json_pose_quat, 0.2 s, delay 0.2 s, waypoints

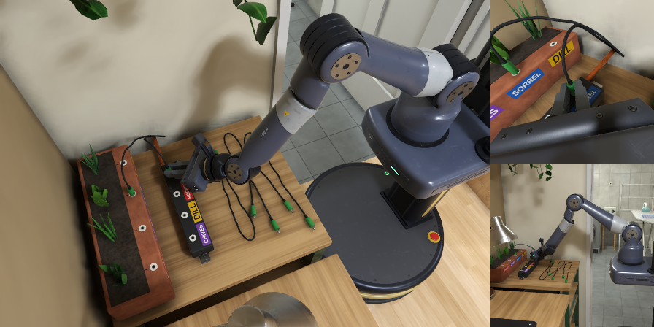R 710 -147 60, 69 -56 -46, -63 -78 2, 12. Base. Camera 740 435 906, -21 -52 -83, -92 39 0
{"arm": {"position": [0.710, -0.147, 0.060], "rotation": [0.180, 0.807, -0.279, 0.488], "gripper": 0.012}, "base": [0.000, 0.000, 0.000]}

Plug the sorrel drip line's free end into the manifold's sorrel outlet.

{"arm": {"position": [0.709, -0.146, 0.048], "rotation": [0.178, 0.811, -0.279, 0.482], "gripper": 0.000}, "base": [0.001, 0.000, 0.000]}
